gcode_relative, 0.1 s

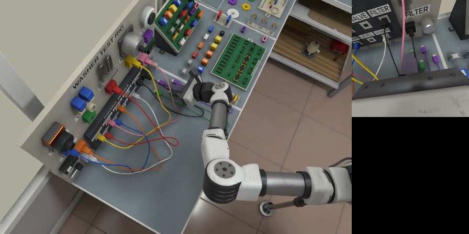R 863 23 102, 78 23 -58, 28 -96 0, 0. Camera 543 465 1095, 21 -34 -92, -72 -69 9

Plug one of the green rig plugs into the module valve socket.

G91 G1 X10.2 Y6.1 Z-18.4
